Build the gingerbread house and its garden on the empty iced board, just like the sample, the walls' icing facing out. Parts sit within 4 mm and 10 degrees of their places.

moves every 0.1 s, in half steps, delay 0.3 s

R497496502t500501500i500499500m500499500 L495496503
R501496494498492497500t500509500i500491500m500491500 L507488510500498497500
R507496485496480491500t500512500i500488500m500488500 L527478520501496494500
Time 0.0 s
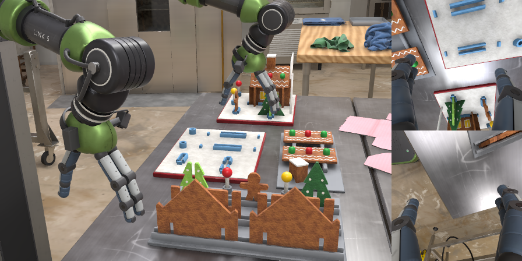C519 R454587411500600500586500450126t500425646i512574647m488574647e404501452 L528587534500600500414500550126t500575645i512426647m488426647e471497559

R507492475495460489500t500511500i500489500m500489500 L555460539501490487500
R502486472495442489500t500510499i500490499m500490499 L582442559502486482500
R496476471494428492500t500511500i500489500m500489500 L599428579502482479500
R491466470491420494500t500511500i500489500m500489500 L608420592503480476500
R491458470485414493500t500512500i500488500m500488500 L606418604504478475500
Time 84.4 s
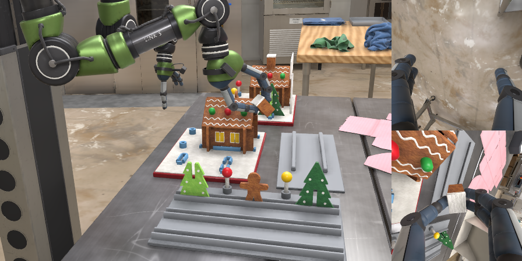C519 R530575502569572509565433535021t500481645i512519646m488518647e420544489 L469619682515592536464539415126t500575645i512426647m488426647e435545598

R484482521458444513500
R486484520460444514500
R486486520461444516500
R488486519463444515500
R488486519465444515500
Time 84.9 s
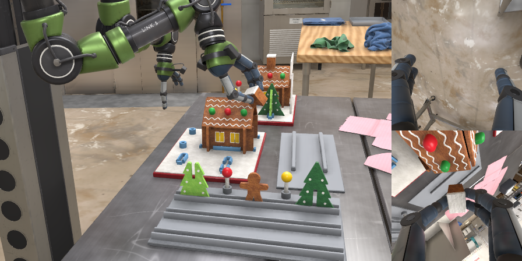C519 R526571507560579512542456580021t500481645i512519646m488518647e421544491 L470619682515592536464539415126t500575645i512426647m488426647e435545598

R486486520467442516500
R486488520467440516500
R486488520468438518500
R486488522470434517500 L497498499
R485490522470430517500
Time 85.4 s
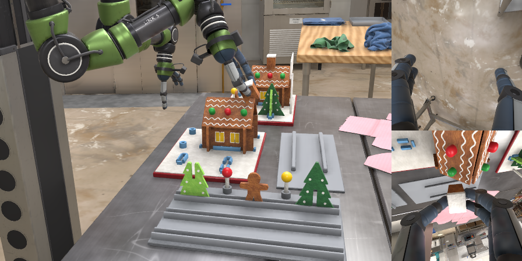C519 R524568512545589512506484598021t500481645i512519646m488518647e423543493 L469619682515592536464539415126t500575645i512426647m488426647e435545598

R485492522473428518500
R485494522473424520500
R485494524476422521500m500490497
R485496524478420521500
R483496525482420521500
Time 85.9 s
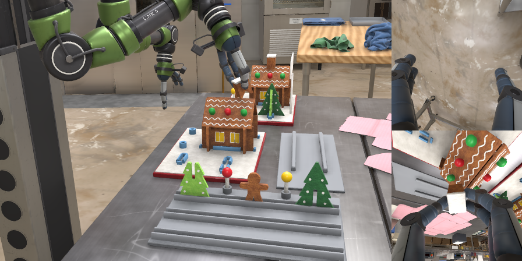C519 R521567517527596509458503591021t500481645i512519646m488518647e424543495 L469619682515592536464539415126t500575645i512426647m488426647e435545598

R483498525485420522500
R485498522486422522500
R487498517490434519500
R489498512494452513500
R492498507498472507500
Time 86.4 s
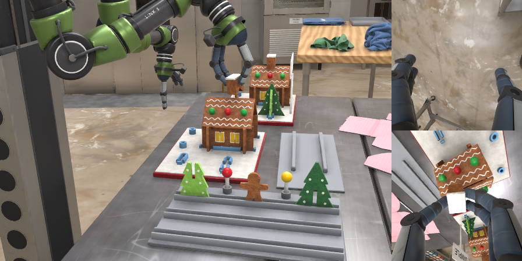C519 R517566522506600504414504550021t500481645i512519646m488518647e426543495 L469619682515592536464539415126t500575645i512426647m488426647e435545598

hold
hold
hold
R497506499
R499512498
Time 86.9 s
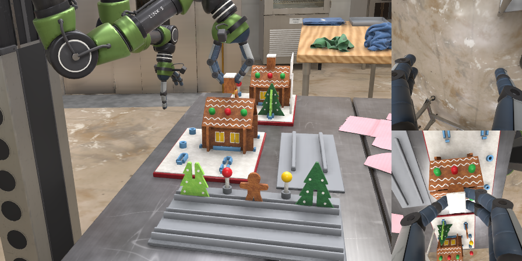C519 R516566525498600501403498524021t500481645i512519646m488518647e426543496 L469619682515592536464539415126t500575645i512426647m488426647e435545598

R499518498
R497518499
R497516499
R497516499500500500500
R497516499
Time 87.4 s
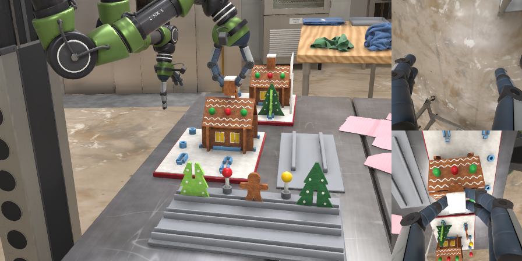C519 R516569525498600501403498524021t500481645i512519646m488518647e426543495 L469619682515592536464539415126t500575645i512426647m488426647e435545598

R497516499
R497512499
R497506499500500500500
hold
hold
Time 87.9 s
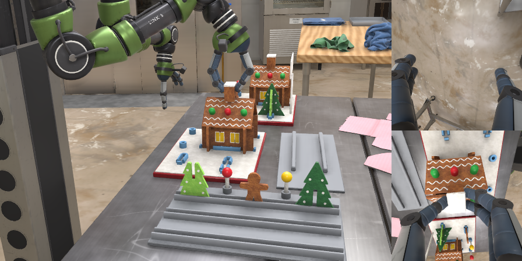C519 R516572525498600501403498524021t500481645i512519646m488518647e425543495 L469619682515592536464539415126t500575645i512426647m488426647e435545598

Rt500505499i500496499m500495498
Rt500501500i500499500m500499500
Rt500499500i500502500m500502500
Rt500497500i500503500m500503500
Rt500496500i500504500m500504500
Rt500492500i500507500m500508500
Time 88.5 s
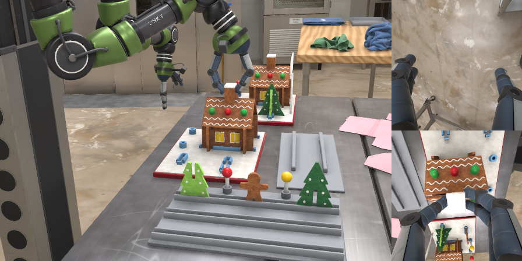C519 R516573525498600501403498524024t500479646i512520646m488520647e425543495 L469619682515592536464539415126t500575645i512426647m488426647e435545598

Rt500494500
hold
hold
Ri500501500
R497484499
R497458499
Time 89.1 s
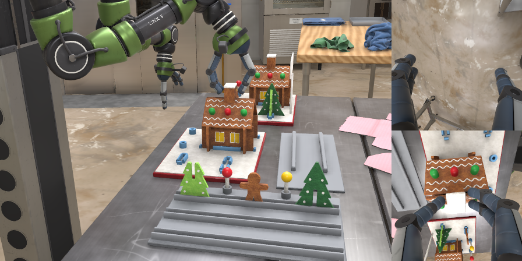C519 R516573525498600501403498524039t500471646i512527646m488528647e425543495 L469619682515592536464539415126t500575645i512426647m488426647e435545598

R490446478500514500500
R477456440500538500500
R463484401501562502500t500505500i500495500m500494500
R453512374501578502500
R451530361499584503500t500505500
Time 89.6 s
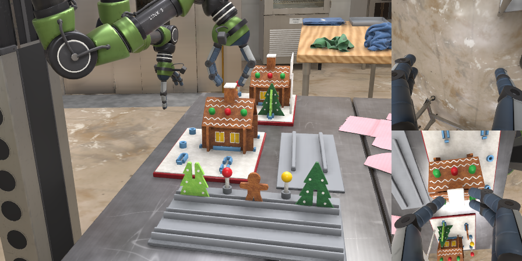C519 R515566522498600501405498532039t500471646i512527646m488528647e426543495 L469619682515592536464539415126t500575645i512426647m488426647e435545598

R449540357499588503500t500504500i500496500m500496500
R449542357499590503500t500504499i500498500m500497499
R447542357499590503500t500502500i500497500m500498500
R447542357498590501500t500503499m500497499
R447544357498590501500t500499500i500501500m500501500
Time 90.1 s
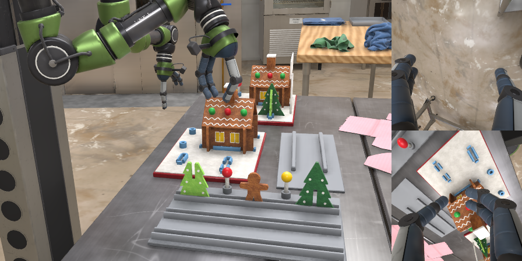C519 R505571493498600503441496580026t500478645i512522646m488521647e417545489 L469619682515592536464539415126t500575645i512426647m488426647e435545598

R449542363500586500500t500499500i500499500m500499500
R453538372500578500500m500500501
R461532395500566500500i500499500
R470524421498550501500
R481516452498532501500
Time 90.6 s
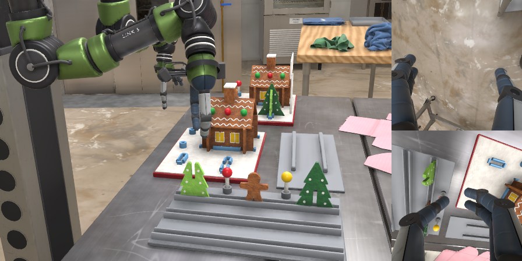C519 R496580464500600505501495600024t500479645i512520646m488520647e412545486 L469619682515592536464539415126t500575645i512426647m488426647e435545598

R489508474m500500499
hold
hold
hold
R498514501
